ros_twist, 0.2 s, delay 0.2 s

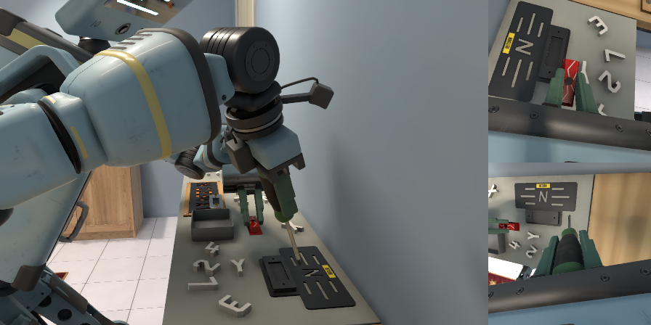R 403 -426 208, 34 27 -90, 18 -96 -22, 29. L 424 -181 90, -7 -70 -71, -99 11 -1, 17. Base. Camera 235 -927 381, 22 95 -22, 97 -23 -1

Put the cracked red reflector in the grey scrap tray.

right_twist: {linear: {x: 0.000, y: 0.000, z: 0.000}, angular: {x: 0.00, y: 0.00, z: 0.00}}
right_gripper: {position: 0.000}
left_twist: {linear: {x: -0.077, y: 0.232, z: -0.015}, angular: {x: -0.01, y: -0.02, z: -0.02}}
left_gripper: {position: 0.014}
cmd_vel: {linear: {x: 0.000, y: 0.000}, angular: {z: 0.00}}
